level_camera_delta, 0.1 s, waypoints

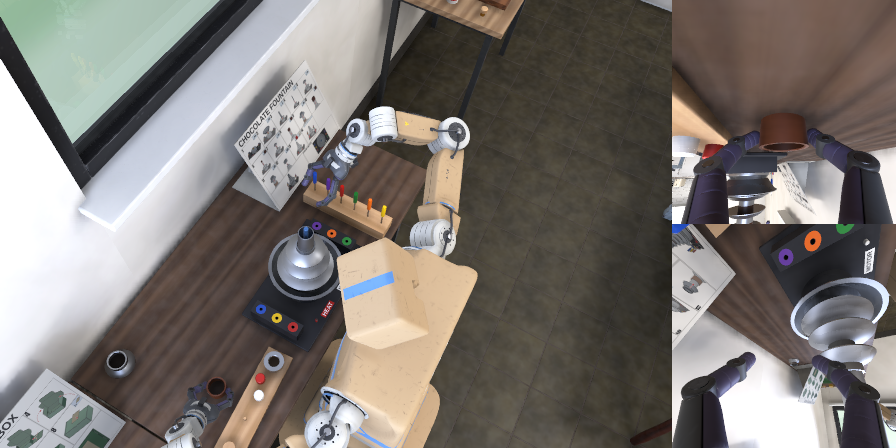R 3 1378 900, -55 77 -33, 51 0 -86, 65, tips 0 -41 146, 0 40 147. L -255 1625 396, 17 71 69, -97 0 24, 50, tips 0 33 146, 0 -34 146. Base. Camera 1647, 4 87 50, 100 -5 0

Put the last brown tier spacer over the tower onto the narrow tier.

R500500500500500500501t500500500i500500500 L520441520501501500485t500495499i500508499 B501500500
